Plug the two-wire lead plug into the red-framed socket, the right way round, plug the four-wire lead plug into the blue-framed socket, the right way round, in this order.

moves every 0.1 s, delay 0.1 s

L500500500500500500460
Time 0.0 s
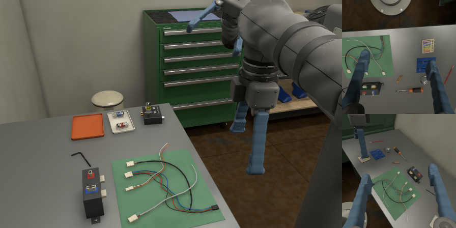C531 R527559439455550426412463529124e563586547 L540597372500600500506500400124e565540293

L493505504499492502460
L481513511499479504460
L470521517499465507500
L465525521499456509500
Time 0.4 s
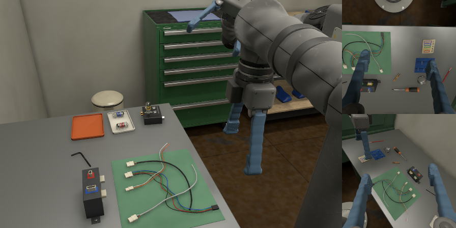C531 R527559439455550426412463529124e563586547 L537599374498600499519499402123e563540294

L463525522500451510460
L462525522501449511460
L462526522503448512460
L462526522504448513460e478527527
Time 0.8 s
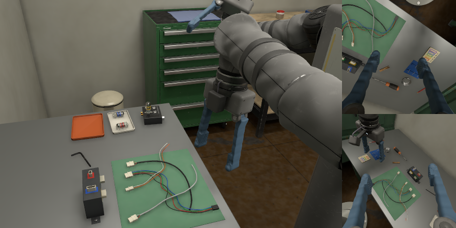C531 R527559439455550426412463529124e563585547 L524607381489599494567503426083e554545303

L462526522506448513460
L462526522507448514471
L461526522508449514500
L462526522509449515500
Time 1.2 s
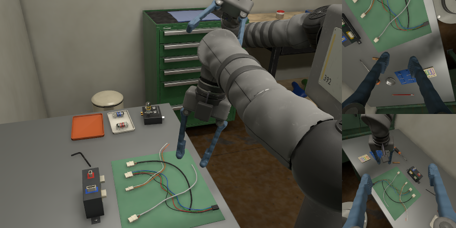C531 R527559439455550426412463529124e563585547 L512616387480598490595517475035e547554312

L462526522510449515500e486514530
L462525522511449516500e487502531
L462525522512450517500e487492532
L461525522514451517500e488494533
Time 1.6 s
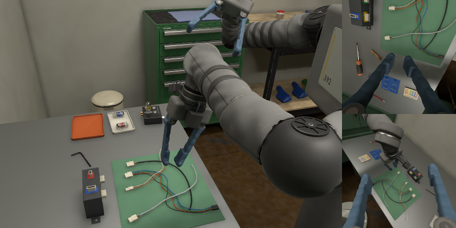C531 R527559439455550426412463529124e563585547 L499624394471595486589532533020e542559322

L461525522515452518500e489496534
L461525522517452518500e490497536
L462525521518452518500e491500537
L463526521519453519500e492501538
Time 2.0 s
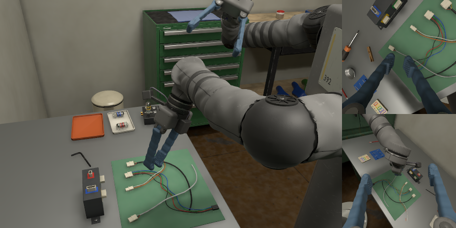C531 R527559439455550426412463529124e563585547 L487633401462591482551537578020e538558333

L465528520520454519500e494503539
L468531519521454519500e495507538
L472534516520457519500e497509537
L477537513519462518500e498515533
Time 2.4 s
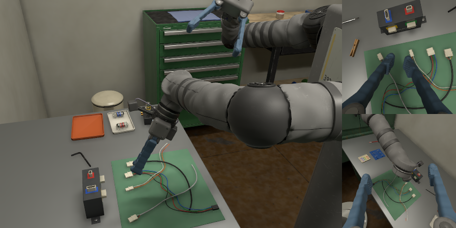C531 R527559439455550426412463529124e563585547 L476642407454586478497523597020e535559346

L482540510516470516500e500518530
L485542508512478514500e501525525
L490534505508486510500e502523518
L494521503
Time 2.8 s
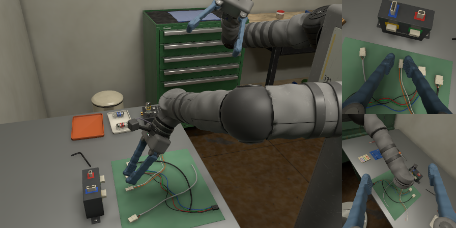C531 R527559439455550426412463529124e563585547 L469657410447581475460503592020e534567358

hold
hold
hold
L500502500
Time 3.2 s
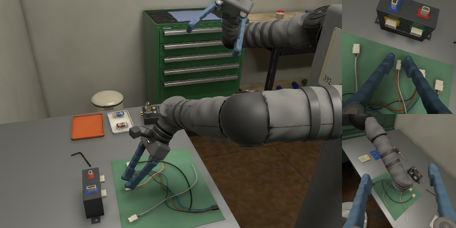C531 R527559439455550426412463529124e563586547 L468659410445580475458500591020e534568359

L501508502
L501515503
L501518503
L501516502
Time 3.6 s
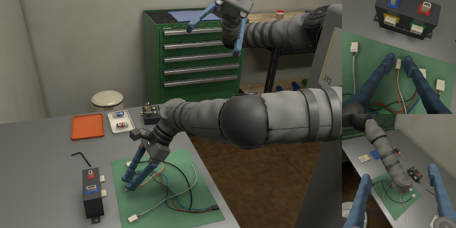C531 R527559439455550426412463529124e563586547 L469663411445580475458500591020e535571360

L501511501
hold
L500503500
L500503500500500500490
L500503500500500500490
L500503500500500500490
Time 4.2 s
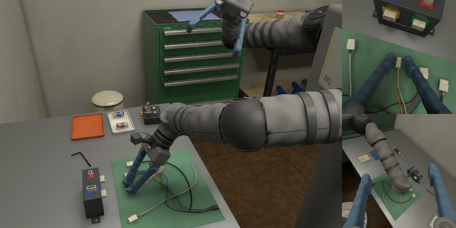C531 R527559439455550426412463529124e563586547 L469665411445580475458500591020e535573361

hold
hold
L500502500500500500494
L500502500500500500494
L500502500500500500494
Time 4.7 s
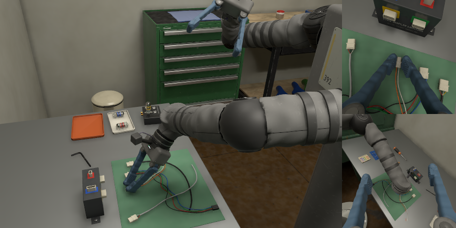C531 R527559439455550426412463529124e563586547 L469665411445580475458500591011e535573361

hold
hold
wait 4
L500484490501501498500
L501465479501502495500
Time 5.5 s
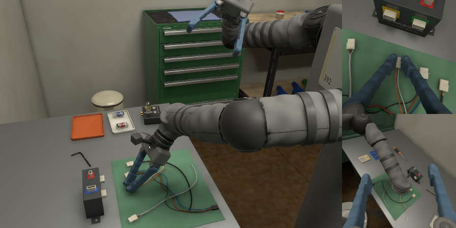C531 R527559439455550426412463529124e563586547 L469665411445580475458500591010e535573361

L500448470502502494500
L501442467502502493500
L502441467502502493500
L502440467502502493500
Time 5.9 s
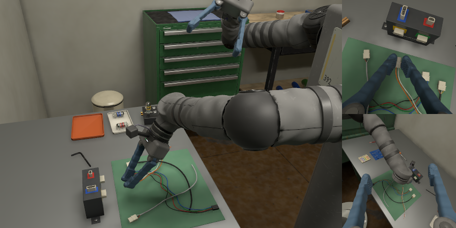C531 R527559439455550426412463529124e563586547 L469649402449583478460500592010e535559346

L502440467502502492500
L500444470503502491500
L493463484504503488500
L486488501505504486500
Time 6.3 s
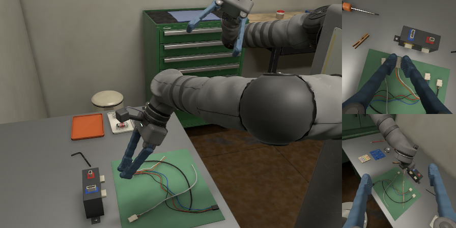C531 R527559439455550426412463529124e563586547 L470633393455587481463501593010e537549336

L480515519505504485500
L477535531505504486500
L476544534505504488500
L475545530504504489500
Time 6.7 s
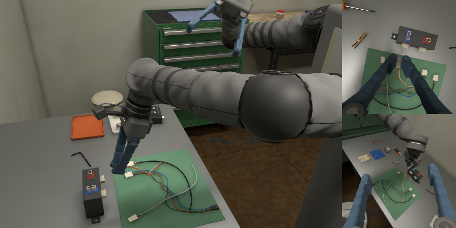C531 R527559439455550426412463529124e563585547 L465633396469594488466501594010e536552341

L474538519504504491500
L475530508504503492500
L482519501503502495500
hold
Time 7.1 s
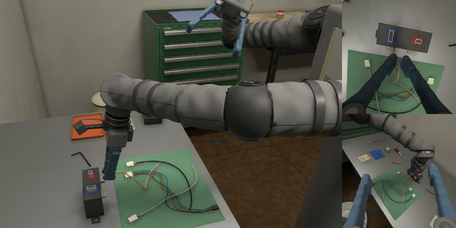C531 R527559439455550426412463529124e563585547 L456646403481598494471501596010e534565359

L496504499
hold
L499500499
hold
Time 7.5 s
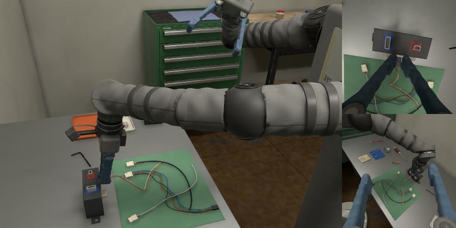C531 R527559439455550426412463529124e563586547 L454649403483598495471500596010e534567363

L499500500
L497501499
L495502499
L494501499
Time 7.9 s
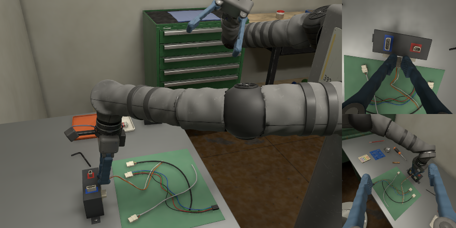C531 R527559439455550426412463529124e563586547 L453649403483598495471500596010e535568365

L493499498499500503500
L492496497497500509500
L492495496495500515500
L493495496495500518500
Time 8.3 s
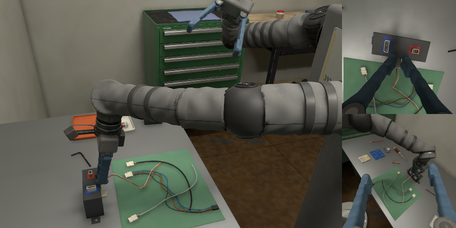C531 R527559439455550426412463529124e563586547 L451648402479598493472500596010e535568365

L494495498495500519500
L495495498496500519500
L494495499496500519500
L494495498495500520500
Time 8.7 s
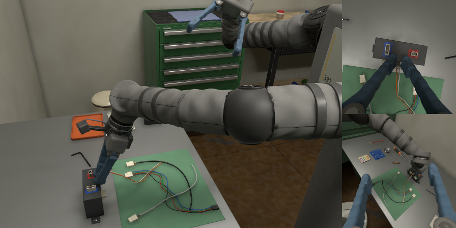C531 R527559439455550426412463529124e563586547 L450647402458590487471500596010e534564354

L495494499496501516500
L497491499497501511500
L498486500499500505500
L498479500500500500500
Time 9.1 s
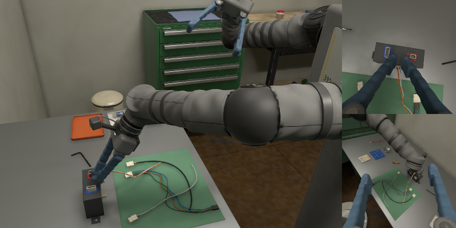C531 R527559439455550426412463529124e563586547 L449645401446583484472500596010e534562352

L494479503501500497500
L487485508502500495500
L479492513502500495500
L475497516501500495500
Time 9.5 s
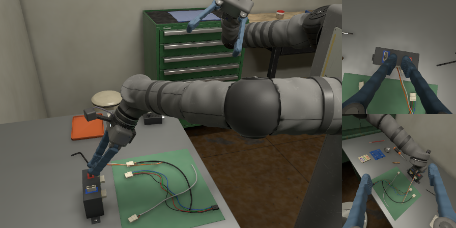C531 R527559439455550426412463529124e563586547 L446639403448584485472500596010e534559353

L478500514501500496500
L486502510
hold
L498502502
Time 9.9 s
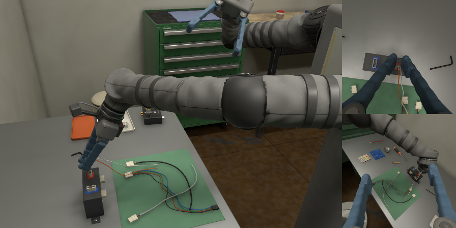C531 R527559439455550426412463529124e563585547 L439639407453587486472500596010e534563365

hold
hold
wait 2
L500503500501501496500
L500505500502501493500
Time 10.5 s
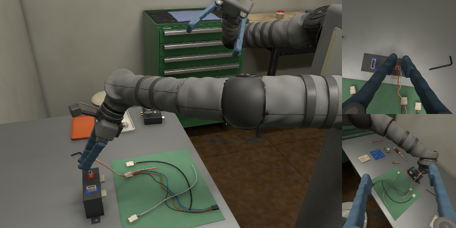C531 R527559439455550426412463529124e563586547 L439639407452587486472500596010e534564366

L500506500
L501506500501501496500
L501506500
L501506500
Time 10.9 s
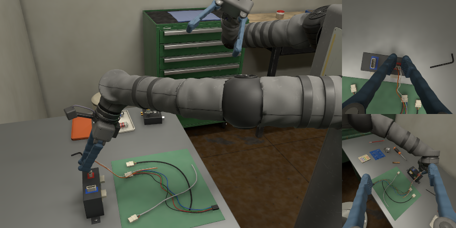C531 R527559439455550426412463529124e563586547 L439641407457590488473500596010e535565369

hold
hold
hold
hold
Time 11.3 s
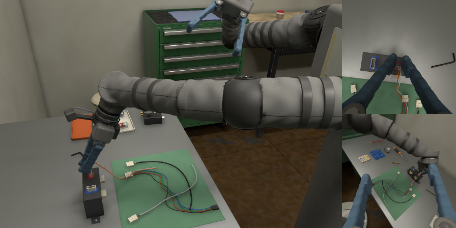C531 R527559439455550426412463529124e563586547 L439642407458590488473500596010e535566369

L501506500
L502509501
L502511501
L503513501
L503515501
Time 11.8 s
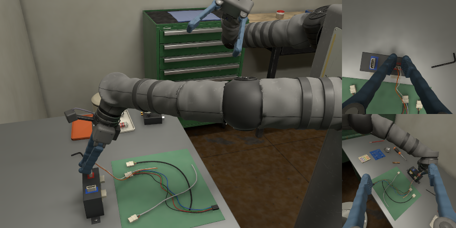C531 R527559439455550426412463529124e563586547 L439643407458590488473500596010e535567369

L504516501
L504516501
hold
hold
L502508501
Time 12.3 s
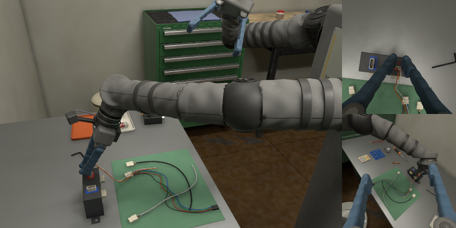C531 R527559439455550426412463529124e563586547 L439644407457589488473500596010e535567369

L500503500
L500501500
L500499500
L500498500
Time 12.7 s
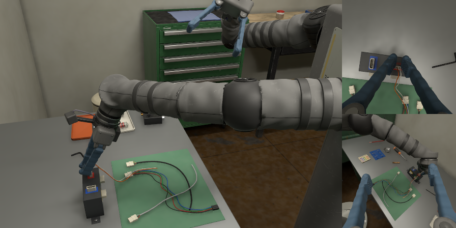C531 R527559439455550426412463529124e563586547 L439644407458590488473500596010e535567370

hold
hold
L500498500500500500520
hold
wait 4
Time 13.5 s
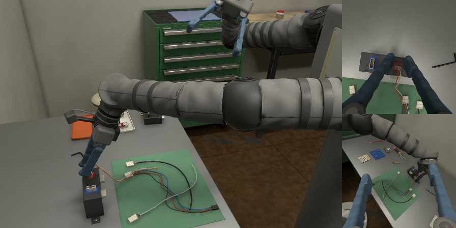C531 R527559439455550426412463529124e563586547 L439643407458590488473500596030e535567370

L503500501
L517496505499498502500
L532493511499497504500
L542500521498496505500
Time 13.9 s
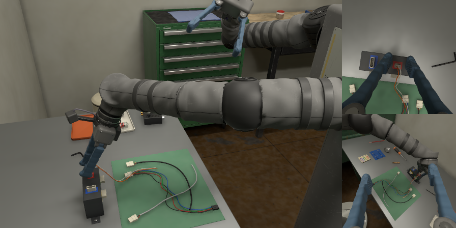C531 R527559439455550426412463529124e563586547 L442643408457589487472500596030e534564365

L543512531498496505500
L532529541498496504500
L520540545498496504500
L512549535498495505500
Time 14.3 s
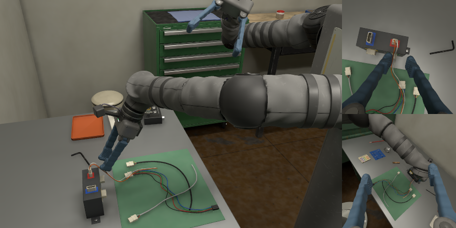C531 R527559439455550426412463529124e563586547 L454647418452586483468501595030e535566370

L509551519499495505500
L511540493499496506500
L513527473499496506500
L518513459498496506500
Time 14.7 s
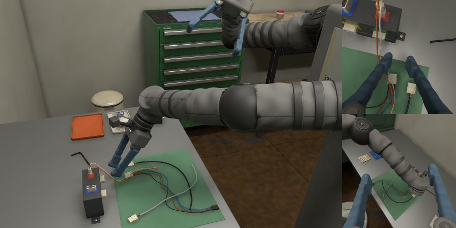C531 R527559439455550426412463529124e563585547 L456661424450584479463501593030e537574377

L523506452498496505500
L528502451
L531499454
L528492474500499500500
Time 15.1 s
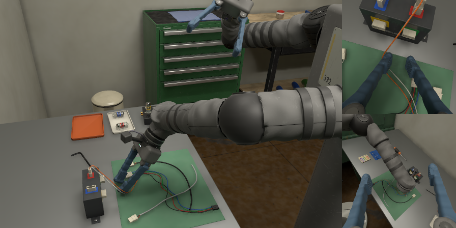C531 R527559439455550426412463529124e563586547 L463664410445580476460500592030e535571363

L521485498
L508481527
L498484548
L490490558
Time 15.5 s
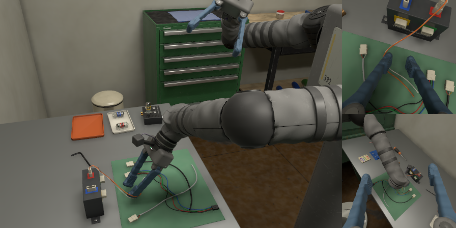C531 R527559439455550426412463529124e563586547 L471660409445580476459499591030e534566360

L487496558
L490499542
hold
L498499509
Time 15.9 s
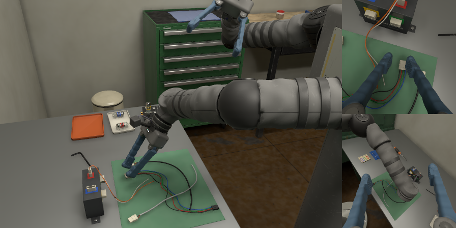C531 R527559439455550426412463529124e563585547 L467658425445580475459500591030e536569375

hold
L500500501
hold
L500505500
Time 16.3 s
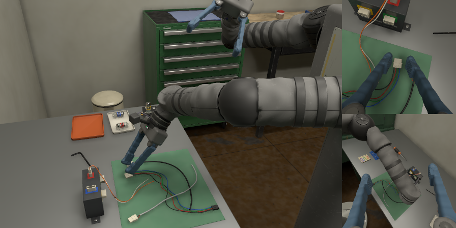C531 R527559439455550426412463529124e563586547 L466658427445580475459500591030e536569376

L500513500
L500519500
L500519500
L499514500
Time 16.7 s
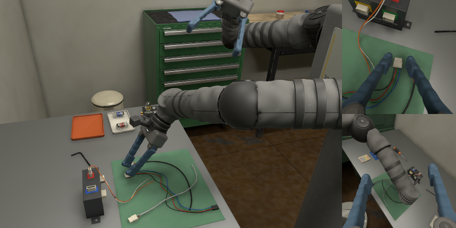C531 R527559439455550426412463529124e563586547 L466661427445580475459500591030e537572376

L500509500
hold
hold
L500502500500500500490
L500502500500500500490
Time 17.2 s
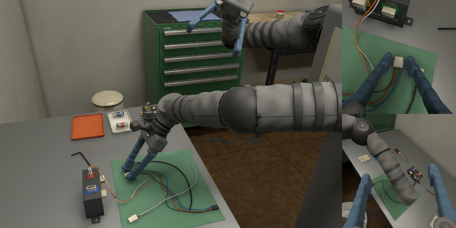C531 R527559439455550426412463529124e563586547 L466664427445580475459500591030e537574377

L500502500500500500490
L500502500500500500476
hold
hold
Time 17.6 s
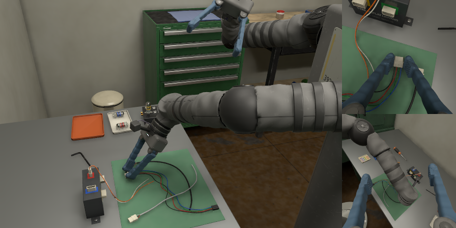C531 R527559439455550426412463529124e563586547 L466665427445580475459500591021e537574377

hold
hold
hold
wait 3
L499486500501501497500
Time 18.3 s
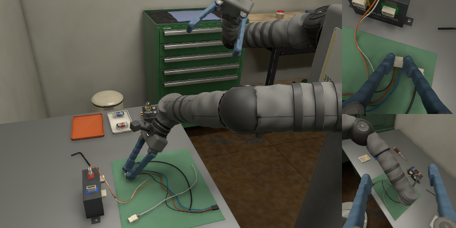C531 R527559439455550426412463529124e563586547 L466665427445580475459500591020e537574377

L498472498502502494500
L497460488504503489500
L498460476505504485500
L498468461506505483500
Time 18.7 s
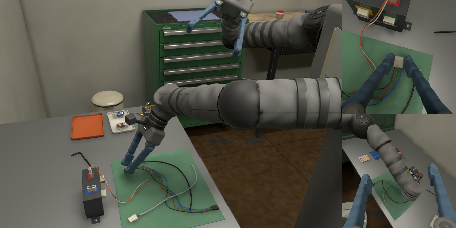C531 R527559439455550426412463529124e563586547 L466656425450584479461500592020e536569373

L499478449506505482500
L498485442507505481500
L496490443507505481500
L488493453506505484500
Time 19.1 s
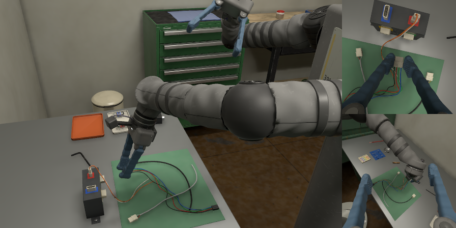C531 R527559439455550426412463529124e563586547 L466649406469595489467501594020e534562351

L480497465505504487500
L473500478503503490500
L472502486502502493500
L479502493
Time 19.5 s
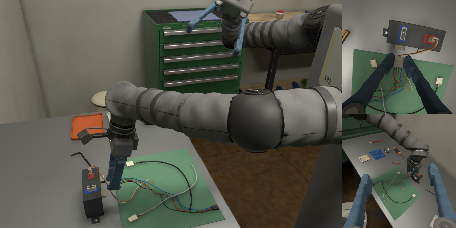C531 R527559439455550426412463529124e563586547 L460648397481598494471500596020e535563349

hold
hold
hold
L500501499
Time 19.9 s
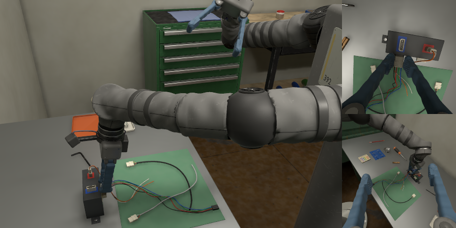C531 R527559439455550426412463529124e563585547 L456648396483598495471500596020e534565354

hold
L499501499
L497501499
L495501499
L493500498
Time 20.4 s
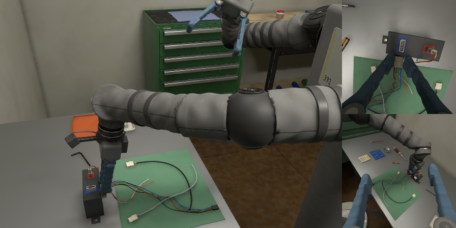C531 R527559439455550426412463529124e563586547 L455649396483598495471500596020e534565355

L493498498500500499500
L493496498
L492496498500500499500
L493497498500500499500
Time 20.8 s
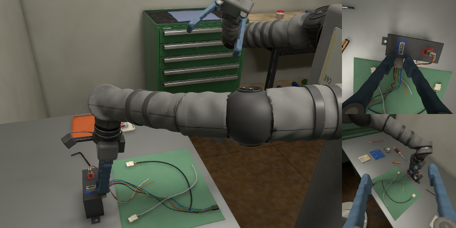C531 R527559439455550426412463529124e563586547 L454648395484599495472500596020e534566358

L494497498501500499500
L494498498501500499500
L493498498501500498500
L493498498500500498500
